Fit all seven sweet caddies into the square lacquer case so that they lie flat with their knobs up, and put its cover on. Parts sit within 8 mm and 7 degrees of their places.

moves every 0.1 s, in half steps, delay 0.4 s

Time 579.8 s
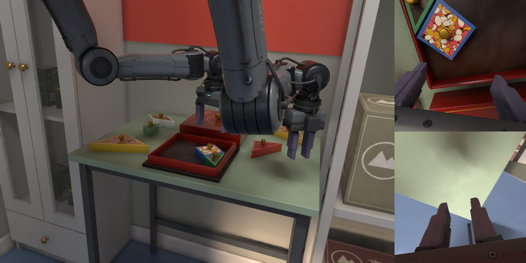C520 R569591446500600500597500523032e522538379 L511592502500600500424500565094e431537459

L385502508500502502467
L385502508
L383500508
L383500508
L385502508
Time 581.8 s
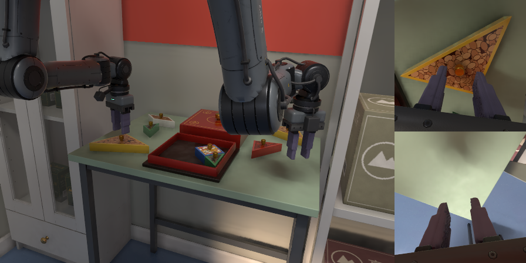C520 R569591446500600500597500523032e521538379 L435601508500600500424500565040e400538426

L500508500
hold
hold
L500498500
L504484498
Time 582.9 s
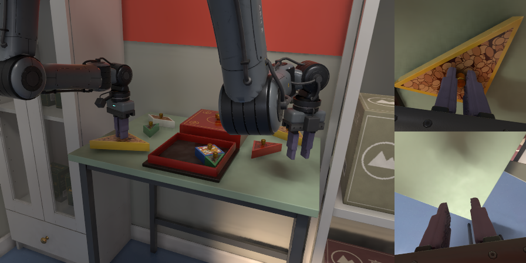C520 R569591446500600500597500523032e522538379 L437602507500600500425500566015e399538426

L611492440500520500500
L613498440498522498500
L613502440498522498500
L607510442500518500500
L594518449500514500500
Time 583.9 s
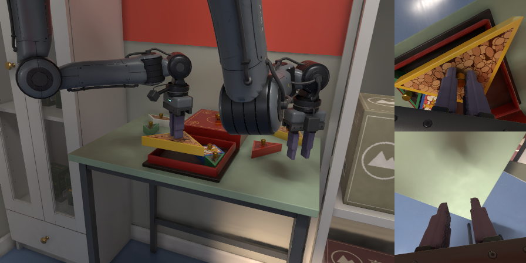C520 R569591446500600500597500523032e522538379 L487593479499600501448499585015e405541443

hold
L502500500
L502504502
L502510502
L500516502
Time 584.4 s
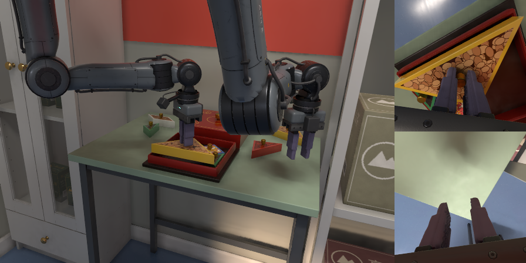C520 R569591446500600500597500523032e522538379 L493596475500600500450500586015e408541444

L500522500
L500526500
L500524500
L500518500
L500510500
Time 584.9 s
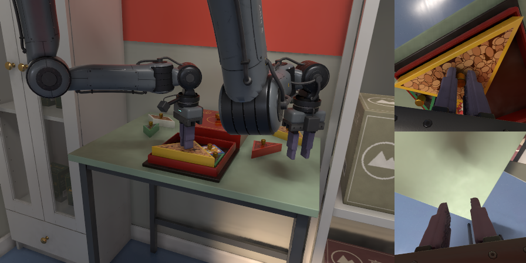C520 R569591446500600500597500523032e521538379 L493599476500600500450500586015e408541445

L502508500502500500516
hold
L502502500500500500500
hold
hold
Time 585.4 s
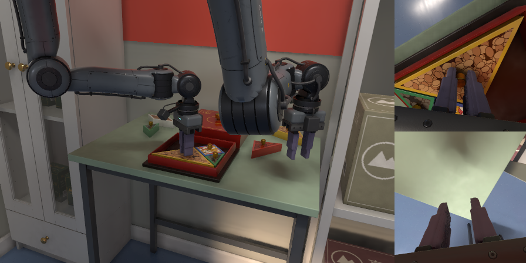C520 R569591446500600500597500523032e522538379 L493604476500600500450500586015e408541446

L500502502
L498498500
L498484500
L500472500
L500468506
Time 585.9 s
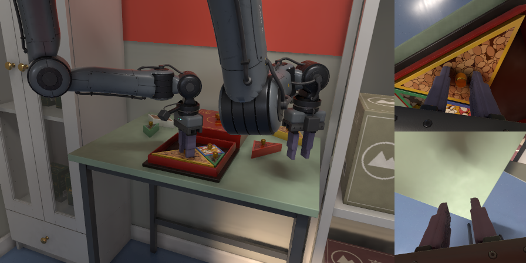C520 R569591446500600500597500523032e522538379 L493605476500600500450500587031e408541447

L495472518
L487484541
L479496569
L471500594
L466500610
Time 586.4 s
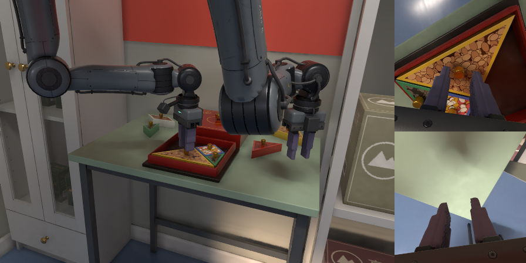C520 R569591446500600500597500523032e522538379 L493599477500600500450500587031e408541446

L463500616
L463500616500502500509
L463500616
L463498616
L461498616
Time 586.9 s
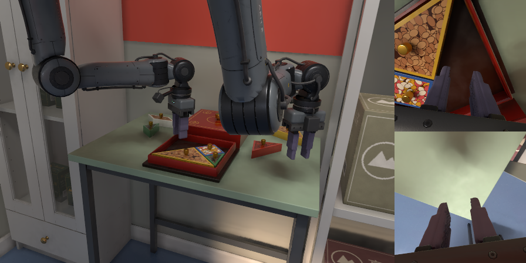C520 R569591446500600500597500523032e521538379 L486598500500600500450500587031e412541447

L461500617
L463500618
L463498616502502500500
L463498616
L463498616
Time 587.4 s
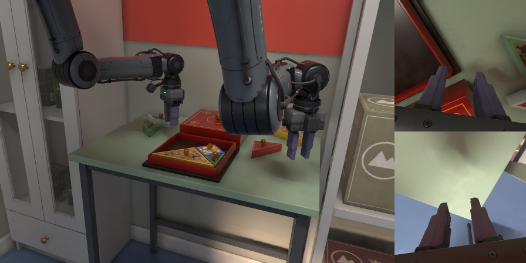C520 R569591446500600500597500523032e521538379 L475598535500600499451501587040e421538465

L466498608
L469500596
L477504569
L485508541
L493508518
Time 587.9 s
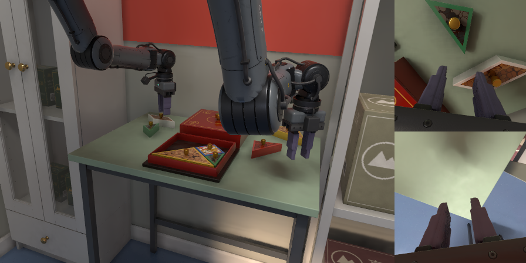C520 R569591446500600500597500523032e521538379 L467598564500600500452500587040e423531484

hold
hold
hold
L502514498
L502526498
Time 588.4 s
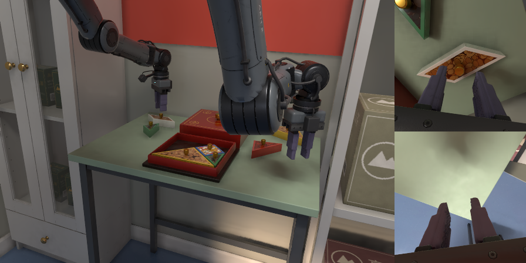C520 R569591446500600500597500523032e521538379 L462599577500600500451500587040e424520500

L502532498
L500532498500500500486
L500524500
L500516500500500500460
L500508500
hold
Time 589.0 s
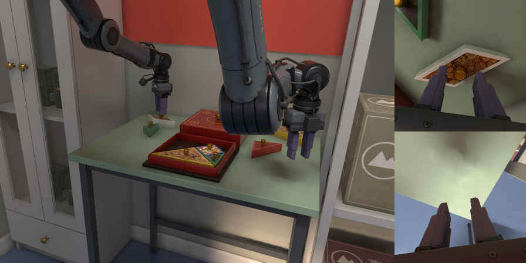C520 R569591446500600500597500523032e522538379 L463605577500600500451500587040e425518502

hold
L500498500
L502484500
L504466496
L513444481
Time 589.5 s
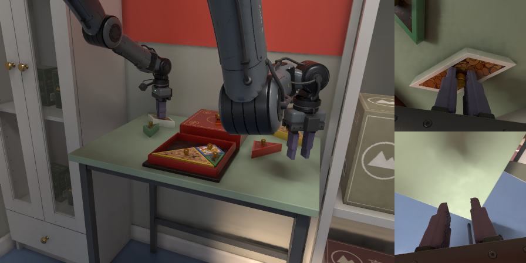C520 R569591446500600500597500523032e522538379 L463608577500600500451500587015e426516503

L523428462
L539438435
L553458412498502502500
L562480398
L566494395500502500500
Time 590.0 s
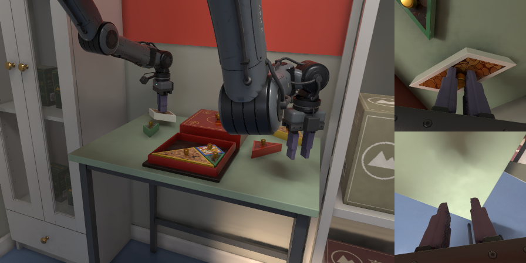C520 R569591446500600500597500523032e522538379 L465596573500600501452500587015e424524495

L566502393
L564502392498502500500
L566500395
L566500397
L559510402500502500500
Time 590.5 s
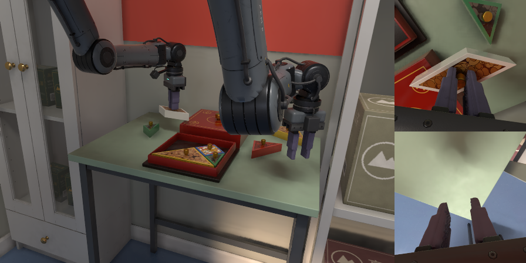C520 R569591446500600500597500523032e522538379 L481591546500600501453499588015e427534474

L553520412
L539526437
L523524464
L509514485
hold
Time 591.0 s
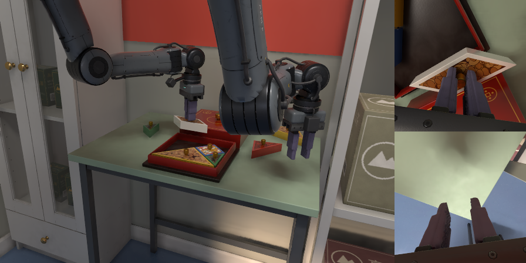C520 R569591446500600500597500523032e522538379 L496592520499600500454499589015e427537464

hold
hold
hold
L500502500
L500504500500500498500
L500510502
